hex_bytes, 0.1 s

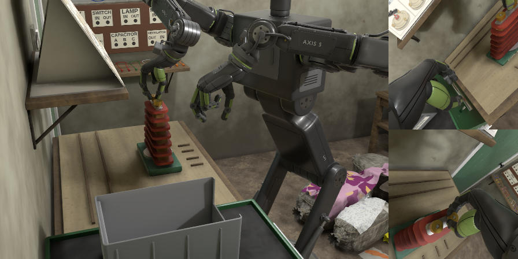R -123 411 1210, -1 100 -1, -83 -1 55, 11, tips 14 36 123, 24 55 123, 9 69 126, -10 43 56, -22 42 51. L 43 377 960, 0 100 0, 100 0 4, 35, tips 15 -22 125, 24 -72 125, 6 -72 125, -10 -40 66, -21 -39 60. Base. Camera 630, 0 40 92, 100 1 0

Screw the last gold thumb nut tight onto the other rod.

8047FB8027F88009CAFFF7F77CB8238018318187FE831827800800800800800800800800800800800800A38800800800800800800800800800800800800800800800800800800
